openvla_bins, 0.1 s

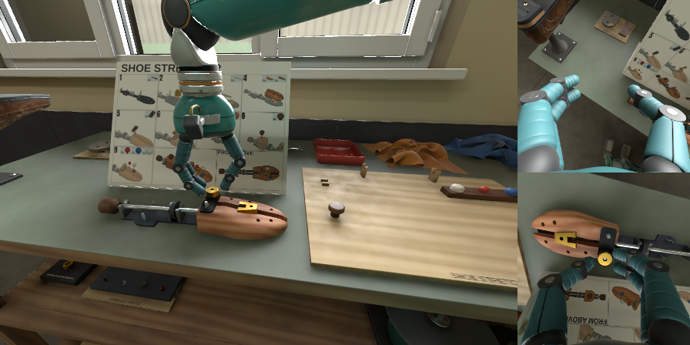R -81 19 353, 0 89 45, -99 4 -9, 25, tips 0 -21 145, 12 20 147, -12 21 146. L -395 -128 230, -23 43 87, 93 -17 33, 69, tips 0 44 145, 12 -43 147, -12 -43 147. Base. Head -7 28. Camera 252, 0 -89 -46

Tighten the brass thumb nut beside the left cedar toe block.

128 128 128 128 92 110 50 128 128 128 128 128 128 128 128 128 128 128 128 128 128 128 141 128 128 128 128 128 128 128 128 128 128 128 128 128 128
